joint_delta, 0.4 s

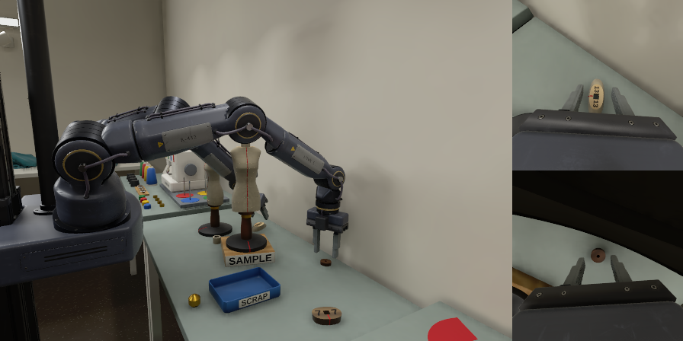R joints 8 75 -4 44 -19 59 -23, 654 -277 42, 0 0 -100, 39 -92 0, 48. L joints -51 93 -56 79 14 15 62, 626 81 54, 54 34 -77, 53 -85 0, 53. Torso joints 528. Base. Camera 71 -928 429, 47 87 -17, 88 -47 0

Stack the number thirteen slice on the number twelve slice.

R499501500500500500501500 L501505500498501497502500 B500500500
